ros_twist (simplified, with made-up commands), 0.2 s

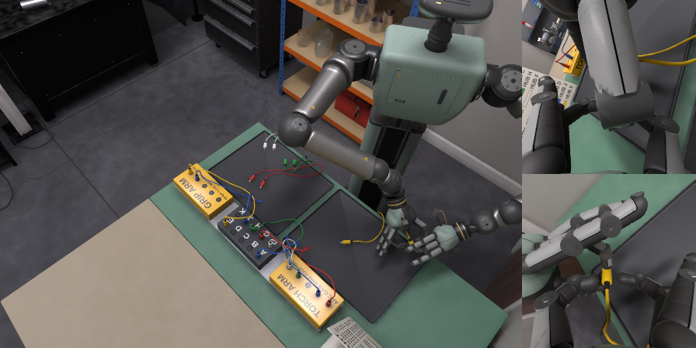R 495 86 87, 49 52 -70, 44 -84 -32, 23, tips 0 -22 129, 23 102 129, 0 18 131, -23 102 130. L 505 89 79, 38 -78 -49, -69 11 -71, 7, tips 0 14 127, 23 -85 143, 0 -10 129, -23 -78 145. Base. Camera 1177 -205 1271, -56 -18 -81, -29 96 -1

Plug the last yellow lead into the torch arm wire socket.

right_twist: {linear: {x: 0.000, y: 0.000, z: -0.004}, angular: {x: 0.00, y: 0.00, z: 0.00}}
right_gripper: {position: 0.016}
right_thumb: {thumb_x: 0.000, thumb_y: 0.016, thumb_z: 0.002}
right_index: {index_x: 0.000, index_y: 0.000, index_z: 0.000}
right_middle: {middle_x: 0.000, middle_y: -0.014, middle_z: 0.000}
right_ring: {ring_x: 0.000, ring_y: 0.000, ring_z: 0.000}
left_twist: {linear: {x: 0.000, y: 0.000, z: 0.000}, angular: {x: 0.00, y: 0.00, z: 0.00}}
left_gripper: {position: 0.000}
left_thumb: {thumb_x: 0.000, thumb_y: 0.000, thumb_z: 0.000}
left_index: {index_x: 0.000, index_y: 0.000, index_z: 0.000}
left_middle: {middle_x: 0.000, middle_y: 0.000, middle_z: 0.000}
left_ring: {ring_x: 0.000, ring_y: 0.000, ring_z: 0.000}
cmd_vel: {linear: {x: 0.000, y: 0.000}, angular: {z: 0.00}}
